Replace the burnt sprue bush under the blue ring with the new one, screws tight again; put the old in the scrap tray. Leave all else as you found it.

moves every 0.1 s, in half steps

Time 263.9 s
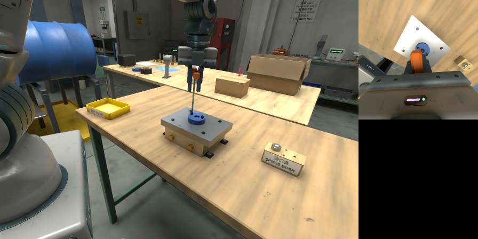C527 R511544386500600500600500490017e456447329

R500500500500624500500
R500500500500624500500
R500498500500624500500
R500498500500624500500
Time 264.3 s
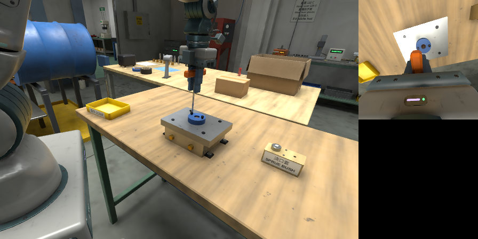C527 R511544387500600500555500417017e454446332

R500500498500624500500
R500500500500624500500
R500500500500624500500
R500498500500624500500
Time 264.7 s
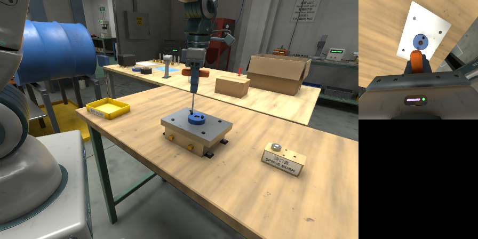C527 R511544387500600500470500404017e452446334

R500500500500624500500
R500500500500624500500
R500500500498624500500
R500500500498624500500e493500507
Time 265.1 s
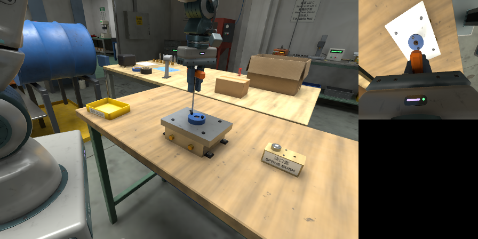C527 R511544386500600500407500462017e449446337

R500500500500616498500
R500500498500576498500
hold
hold
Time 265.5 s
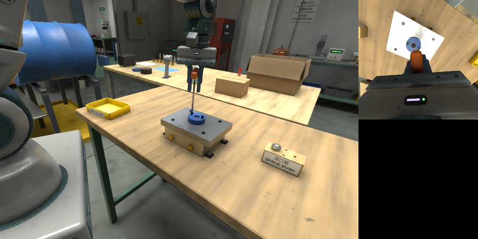C527 R511544386500600500402500517017e448446338

R500500500500500500500
R500498500
hold
R500500500
R500504500
